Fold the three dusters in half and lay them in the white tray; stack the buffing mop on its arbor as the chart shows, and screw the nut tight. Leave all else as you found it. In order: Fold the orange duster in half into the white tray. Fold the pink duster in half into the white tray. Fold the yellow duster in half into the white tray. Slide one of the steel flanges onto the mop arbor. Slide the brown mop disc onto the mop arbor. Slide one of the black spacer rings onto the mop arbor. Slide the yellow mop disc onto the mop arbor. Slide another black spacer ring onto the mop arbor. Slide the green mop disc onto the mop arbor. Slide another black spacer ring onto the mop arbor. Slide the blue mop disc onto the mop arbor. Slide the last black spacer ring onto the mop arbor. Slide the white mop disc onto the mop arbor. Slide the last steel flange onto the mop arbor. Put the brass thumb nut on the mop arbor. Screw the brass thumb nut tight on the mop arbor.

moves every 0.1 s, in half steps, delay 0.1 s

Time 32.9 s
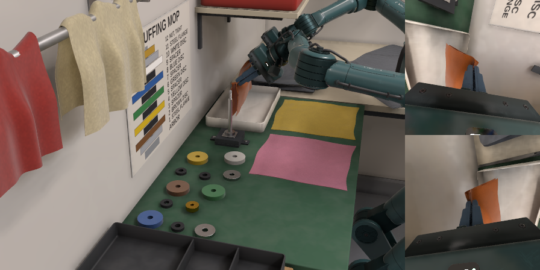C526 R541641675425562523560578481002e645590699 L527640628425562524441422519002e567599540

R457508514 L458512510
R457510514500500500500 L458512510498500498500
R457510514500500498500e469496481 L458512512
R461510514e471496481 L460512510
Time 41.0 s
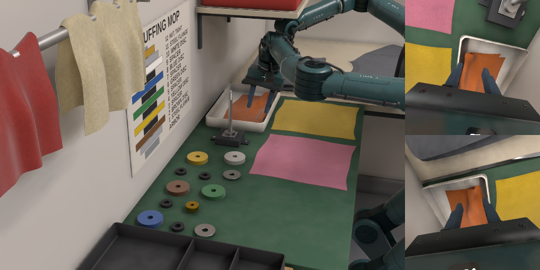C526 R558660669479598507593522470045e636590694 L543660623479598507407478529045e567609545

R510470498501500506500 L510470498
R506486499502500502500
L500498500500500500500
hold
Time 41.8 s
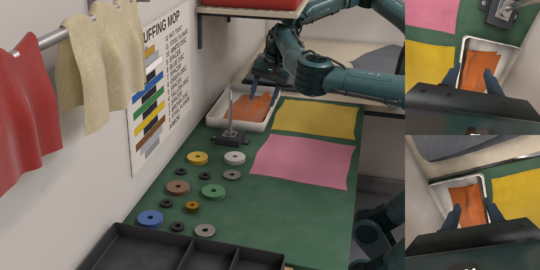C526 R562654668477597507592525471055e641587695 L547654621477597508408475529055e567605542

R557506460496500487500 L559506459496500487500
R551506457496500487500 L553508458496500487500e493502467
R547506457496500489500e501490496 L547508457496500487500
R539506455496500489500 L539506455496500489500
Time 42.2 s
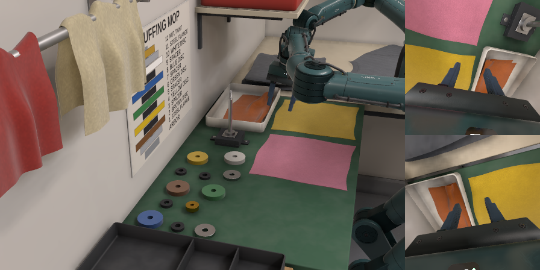C526 R574655659485599505594516470055e644587697 L560655612484599505406484530055e565606534

R531508456498500490500 L531506456496500489500
R525508455497500491500 L523508455495500491500
R521508453 L517508454497500493500
R518508450499502496500 L514508451499502496500
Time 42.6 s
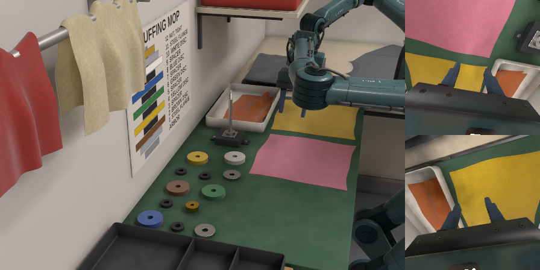C526 R581657649491600503595509470055e642585695 L567657603492600503405491530055e564607527

R512510445 L510508447
R509510441499500496500 L507510444498502498500
R510510437e462488468 L505510440499500496500
R506510434498502498500e459486463 L504510436499500496500
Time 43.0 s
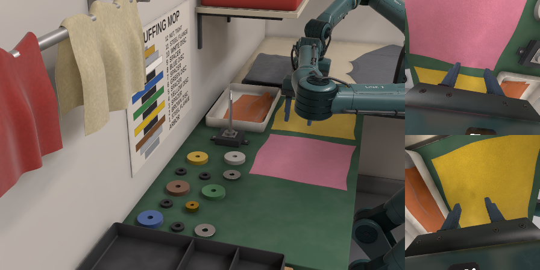C526 R584659638494600502595506469055e635584691 L569658592494600502405493531055e564609516

R505510430498502498500 L502510434499502496500
R499512425498502498500 L499512429
R497512425498500498500 L495514426498500498500
R494512420499500496500 L492512422498500498500
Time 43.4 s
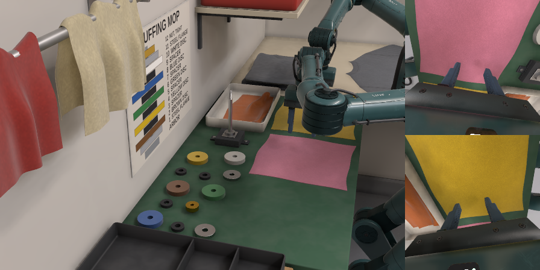C526 R585661623496600501595504468055e625582682 L569661577496600502405496532055e566611501

R490512418 L490512422499502496500e530500424
R487516413498502498500 L484514419499502496500
R483514412498502498500e453506426 L483514416
R479514412e456508420 L479514414498500498500
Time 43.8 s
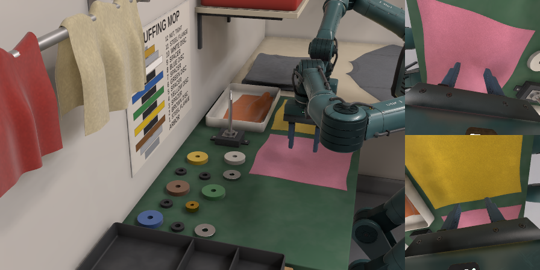C526 R583664604498600501594502467055e613583668 L567664559498600501406498533055e573612484

R479514416498500498500e461514425 L478514418499502496500
R486510445 L486508447
R495502481
hold
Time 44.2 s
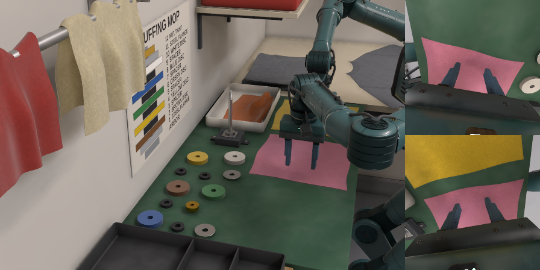C526 R579667588500600501594500467055e605585653 L563667543500600501406500534055e582613470

L500500502
hold
hold
hold
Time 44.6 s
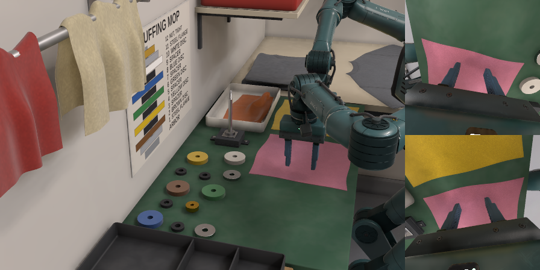C526 R579666588500600500594500467055e605585653 L563666543500600500406500534055e582613470

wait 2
R500510502 L498510502
R499520506500502500500 L496518501
R499524506 L496522499500502500500
R497520504 L496520499
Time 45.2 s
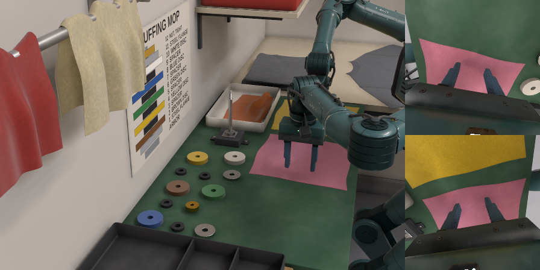C526 R579669588500600500594500466055e605586653 L562668543500600500406500534055e582614471

R500516502500502500500 L496516499
R500514502 L498512500500502500500
R500510502 L500508500
R500508500 L500506500
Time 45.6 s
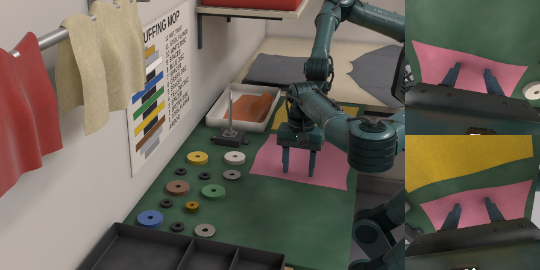C526 R579672589500600500594500465055e605588653 L562672543500600500406500535055e582615471

R500506500 L500506500
R500504500 L500506500
R500504500
L500504500
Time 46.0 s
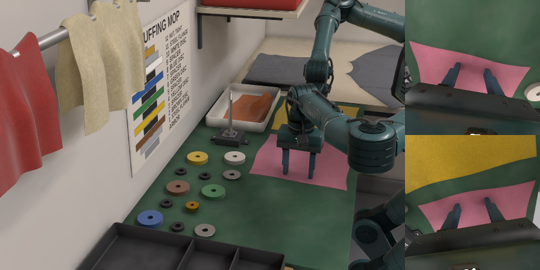C526 R579674589500600500594500465055e604589653 L562673543500600500406500535055e582615471

hold
hold
R500504500500500500495 L500504500500500500495
hold
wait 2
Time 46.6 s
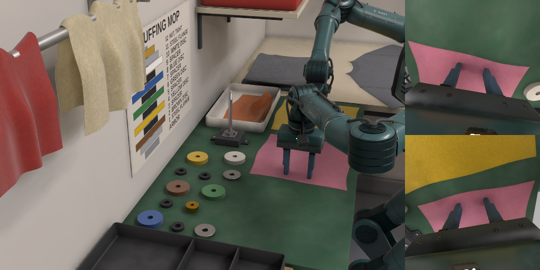C526 R579674589500600500594500465050e604589653 L562673543499600500406499535050e582615471

R498504500500500500495 L500504500498500498495
hold
hold
hold
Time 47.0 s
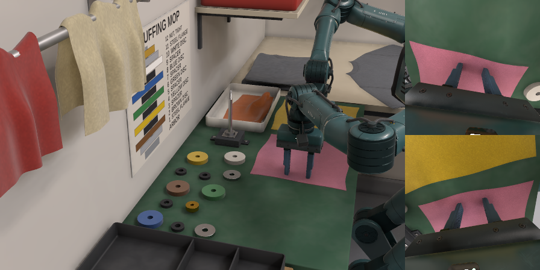C526 R579674589501600500594500465046e604589653 L561673544500600500406500535045e581615471

R498504502500500502495 L502504498500500498496
hold
L502504498
hold
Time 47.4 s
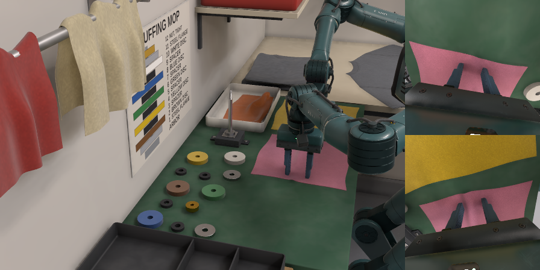C526 R579674589500600500594500465041e604589653 L561673544500600500406500535041e582615471

R498504502500500500495 L502504498500500500494
hold
hold
L502504498498500498500
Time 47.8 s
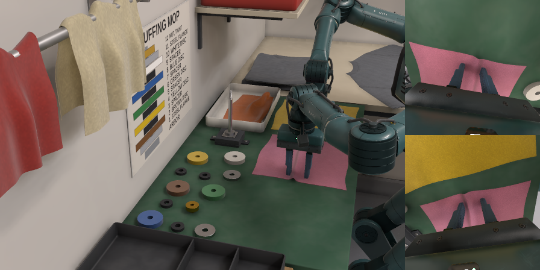C526 R579674589500600500594500465037e604589653 L562673543499600500406499535036e582615471

R500504500500500500495 L502504498498500498496
hold
hold
hold
R498504502502500500495 L500504498500500498495
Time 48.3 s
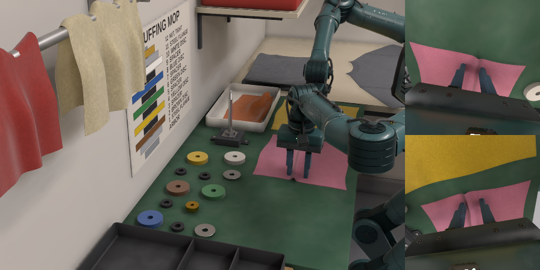C526 R579674589500600500594500465032e604589653 L562673543499600500406499535032e582615471

hold
L502504498
hold
R500504500500500502495 L502504498498500500495
hold
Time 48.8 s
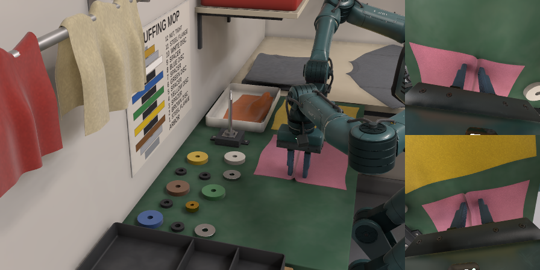C526 R579674589500600500594500465028e604589653 L561673544500600501406499535027e582615471

R500504502500500500500
hold
R498504502500500500495 L502504498498500498495
hold
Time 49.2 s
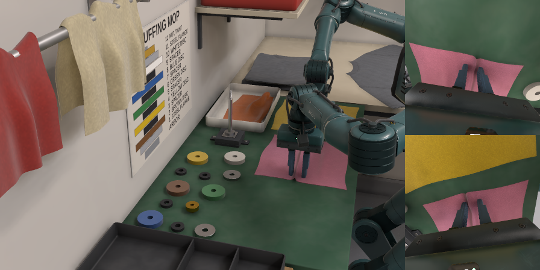C526 R579674589500600500594500465023e604589653 L561673544499600500406499535023e582615471

hold
hold
R500504502500500500495 L502506498500502498495
hold
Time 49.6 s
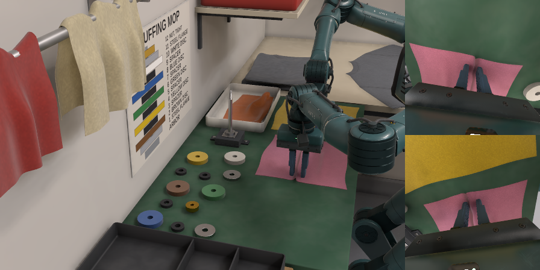C526 R579674589500600500594500465014e604589653 L561673544499600500406499535014e582615471

R500504500
hold
R500504500500500500496 L502506498498500500496
hold
L502504498498500498500
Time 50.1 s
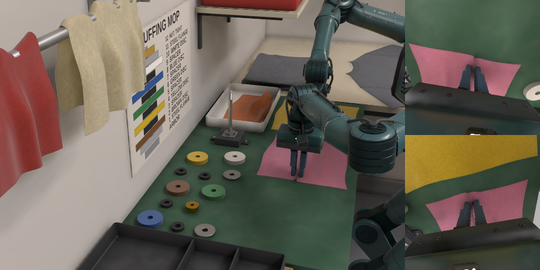C526 R579674589500600500594500465010e604589653 L561673544499600501406499535009e582615471

hold
R502504500500500500497 L502506498498500498497
R502504500500500500497
L502504498500500500504
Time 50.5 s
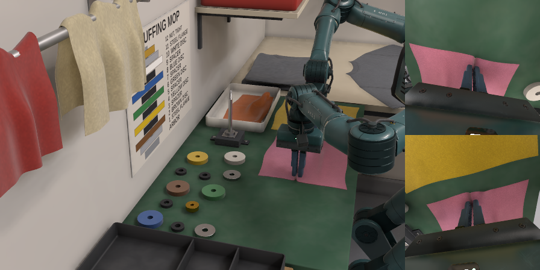C526 R579674589499600500594500465005e604589653 L561673544500600500406500535003e582615471

hold
L500504498500500500495
hold
hold
